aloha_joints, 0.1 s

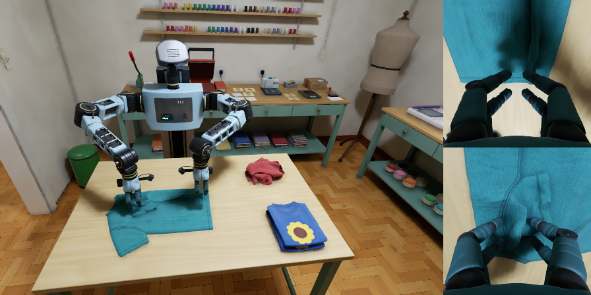R joints 102 33 -116 83 103 -72 38, 538 -172 36, 0 0 -100, 99 14 0, 40, tips 19 -28 131, 19 28 131, -19 28 131, -19 -28 131. L joints 102 24 -109 77 104 -79 49, 547 113 77, 0 0 -100, -100 1 0, 16, tips 18 16 131, 19 -16 131, -19 -17 131, -19 16 131. Torso joints 618. Base. Camera 1333 63 788, -84 14 -53, 14 99 4
[1.775, 0.420, -1.900, 1.340, 1.808, -1.377, 0.854, 0.15, 0.018, 0.016, 0.131, 0.019, -0.016, 0.131, -0.019, -0.017, 0.131, -0.019, 0.016, 0.131, 1.775, 0.572, -2.016, 1.446, 1.789, -1.265, 0.665, 0.36, 0.019, -0.028, 0.131, 0.019, 0.028, 0.131, -0.019, 0.028, 0.131, -0.019, -0.028, 0.131, 0.618, 0.000, 0.000, 0.000]

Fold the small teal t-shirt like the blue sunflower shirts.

[1.775, 0.420, -1.900, 1.340, 1.807, -1.377, 0.854, 0.15, 0.018, 0.016, 0.131, 0.019, -0.017, 0.131, -0.019, -0.017, 0.131, -0.019, 0.016, 0.131, 1.756, 0.568, -2.021, 1.440, 1.779, -1.248, 0.672, 0.36, 0.019, -0.028, 0.131, 0.019, 0.028, 0.131, -0.019, 0.028, 0.131, -0.019, -0.028, 0.131, 0.618, 0.000, 0.000, 0.000]
